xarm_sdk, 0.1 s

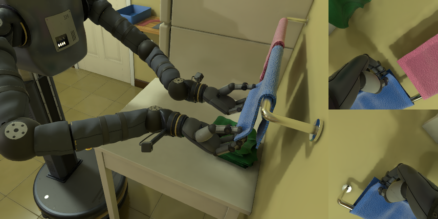R 758 -239 1088, 71 -8 70, 69 -8 -72, 0, tips 16 42 122, 20 57 125, 4 56 124, -13 52 122, -27 54 109. L 778 -40 1087, 71 -7 70, -69 7 72, 0, tips 16 -43 121, 21 -58 124, 5 -57 124, -13 -54 122, -28 -56 110. Base. Camera 717 -635 1422, -25 75 -61, 94 34 4
right.set_servo_cartesian([758.1, -239.4, 1087.8, -45.7, -0.1, -96.2])
right.set_gripper_position(0)
right.move_thumb(15.9, 42.2, 122.4)
right.move_index(20.4, 56.9, 125.0)
right.move_middle(4.0, 56.0, 124.1)
right.move_ring(-12.5, 52.2, 121.9)
right.move_little(-27.4, 54.2, 109.5)
left.set_servo_cartesian([778.0, -39.8, 1086.9, 45.9, 0.0, 84.1])
left.set_gripper_position(0)
left.move_thumb(16.3, -43.2, 121.5)
left.move_index(21.2, -57.9, 124.3)
left.move_middle(4.5, -57.1, 124.2)
left.move_ring(-12.7, -54.3, 121.8)
left.move_little(-27.8, -56.1, 109.6)
base.move(0.0, 0.0, 0.0)

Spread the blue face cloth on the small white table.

right.set_servo_cartesian([746.5, -238.0, 1094.4, -46.3, -0.1, -96.2])
right.move_thumb(16.2, 50.0, 119.4)
right.move_index(20.1, 48.9, 122.1)
right.move_middle(4.1, 54.5, 123.4)
right.move_ring(-12.5, 52.7, 121.9)
right.move_little(-27.5, 54.2, 109.5)
left.set_servo_cartesian([766.4, -38.3, 1093.4, 47.0, -0.1, 84.6])
left.set_gripper_position(4)
left.move_thumb(16.0, -48.7, 119.4)
left.move_index(20.9, -52.9, 122.5)
left.move_middle(4.6, -55.5, 123.4)
left.move_ring(-12.7, -54.2, 121.8)
left.move_little(-27.7, -56.0, 109.6)
